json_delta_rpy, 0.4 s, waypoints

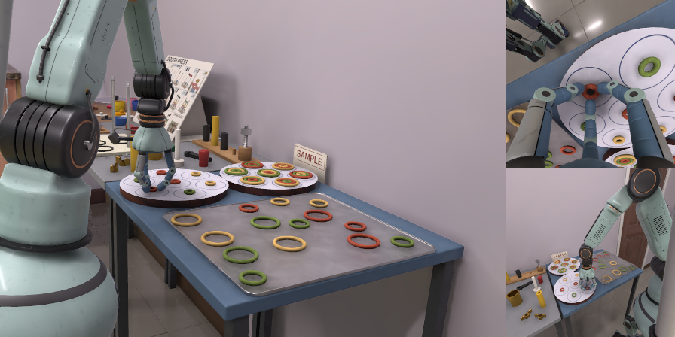R 281 243 38, -1 1 -100, 90 44 0, 24, tips 0 -20 146, 17 10 146, -18 10 146. Base. Camera -294 -832 419, 62 74 -26, 78 -63 5

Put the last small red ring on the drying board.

{"arm": {"position": {"x": 0.0, "y": 0.0, "z": -2.8}, "grip": 0.18, "thumb": {"thumb_x": 0.0, "thumb_y": -1.0, "thumb_z": 0.0}, "index": {"index_x": 1.2, "index_y": 1.1, "index_z": 0.0}, "middle": {"middle_x": -0.8, "middle_y": 0.1, "middle_z": -0.1}}}
